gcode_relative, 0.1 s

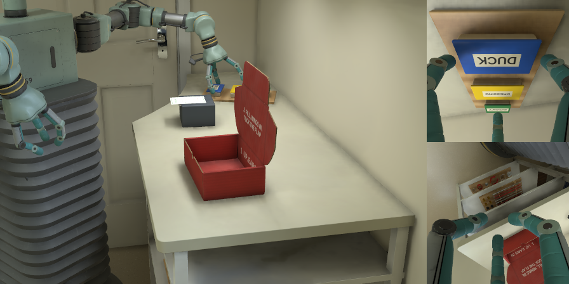R 429 -215 169, -1 42 -91, -3 90 42, 35, tips 0 -26 146, 22 13 146, -22 12 146. L 177 757 52, 30 17 -94, -84 52 -17, 131, tips 0 74 147, 63 -37 147, -63 -36 147. Base. Camera 1480 -909 641, -59 72 -37, 78 63 0

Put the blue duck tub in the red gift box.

T2 G91 G1 X-0.3 Y-0.2 Z-1.3
